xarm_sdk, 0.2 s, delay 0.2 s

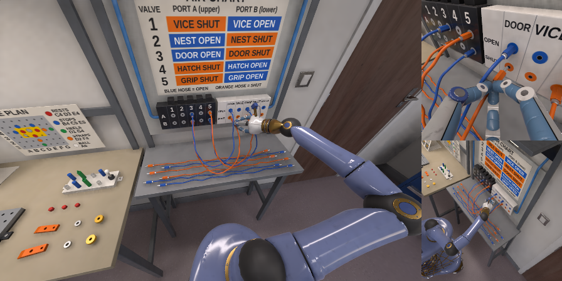R 588 -96 212, 74 57 -36, 38 -79 -47, 1, tips 0 -7 147, 8 5 147, -7 7 148. Base. Head -10 41. Camera 23 136 617, 74 -13 -66, -18 -98 0
arm.set_servo_cartesian([587.5, -96.4, 211.9, -127.0, -53.8, -21.3])
arm.set_gripper_position(6)
arm.move_thumb(0.0, -6.6, 146.7)
arm.move_index(7.5, 5.3, 147.2)
arm.move_middle(-6.6, 7.0, 148.0)
base.move(0.0, 0.0, 0.0)
head.move(-10.1, 41.1)

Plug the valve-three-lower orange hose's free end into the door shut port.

arm.set_servo_cartesian([594.8, -95.5, 211.1, -128.8, -51.0, -20.9])
arm.set_gripper_position(0)
arm.move_thumb(0.0, 4.5, 140.8)
arm.move_index(6.7, 4.1, 146.7)
arm.move_middle(8.2, -4.9, 137.8)
base.move(0.1, 0.0, 0.0)
